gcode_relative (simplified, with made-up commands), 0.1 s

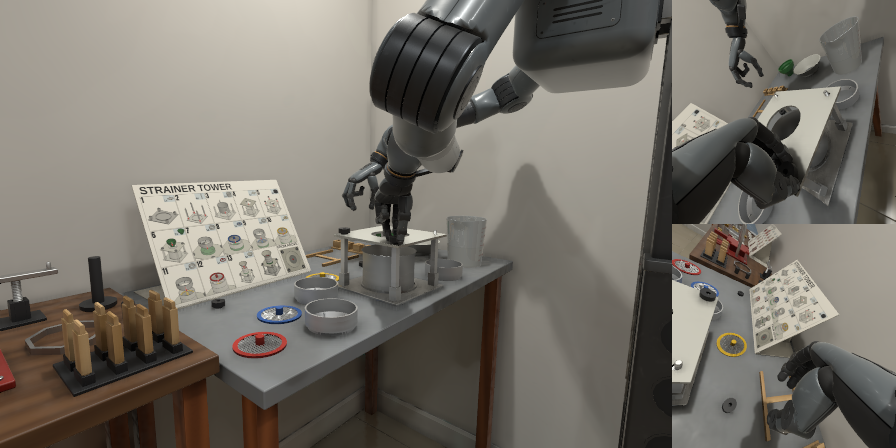R 625 -225 186, -1 -2 -100, 67 74 -2, 40, tips 16 18 123, 26 75 124, 6 75 125, -13 40 67. L 370 25 157, -1 2 -100, -75 66 3, 19, tips 19 -27 124, 25 -63 125, 6 -62 124, -14 -43 57. Base. Camera -35 775 312, 60 -79 -15, -80 -61 0

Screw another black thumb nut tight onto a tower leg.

T1 G91 G1 X0.0 Y0.0 Z0.0 A0.0 B0.0 C0.0 S45.0
T1 M100 (thumb) 0.2 -2.2 0.0
T1 M100 (index) -0.1 3.2 0.0
T1 M100 (middle) 0.0 2.7 0.0
T2 G91 G1 X0.0 Y0.0 Z0.0 A0.0 B0.0 C0.0 S5.3
T2 M100 (thumb) -1.2 30.6 16.3
T2 M100 (index) 1.5 -17.1 8.1
T2 M100 (middle) 0.0 -11.2 6.4
